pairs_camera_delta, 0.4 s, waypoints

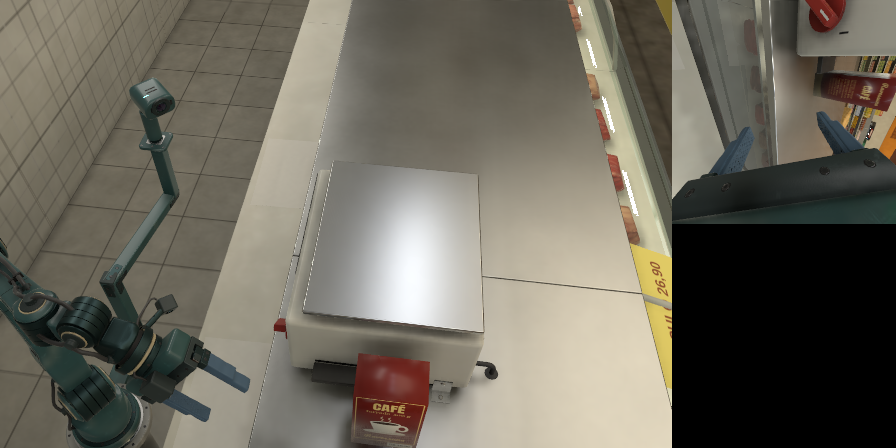R -167 252 838, 74 56 37, 67 -58 -46, 88. Camera 857, 0 -66 -75

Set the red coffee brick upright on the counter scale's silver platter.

position x=+37 y=-12 z=-28 rotation rx=+33.3 ry=+25.7 rz=+8.0
